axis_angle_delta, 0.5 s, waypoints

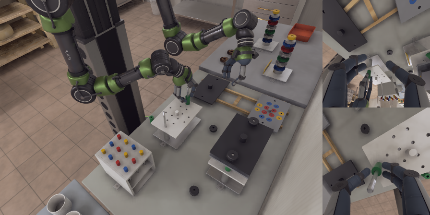R 373 51 146, 20 7 -98, -36 -92 -14, 26, tips 0 -22 145, 12 21 147, -12 21 147. L 500 194 212, -15 -27 -95, 83 -55 2, 43, tips 0 31 145, 12 -30 147, -12 -30 146. Base. Camera 750 -504 800, -48 48 -73, 77 64 -9

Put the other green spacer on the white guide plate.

right position: 0.0 0.0 3.8; gripper: 2.6; thumb: 0.0 0.0 0.0; index: 0.0 0.0 0.0; middle: 0.0 0.0 0.0
left position: -2.3 -1.4 1.8; rotation: 0.02 -0.35 -0.94 4.9; gripper: 3.3; thumb: 0.0 -0.5 0.0; index: 0.0 0.6 -0.1; middle: 0.0 0.5 0.0
base: 0.0 0.0 0.0
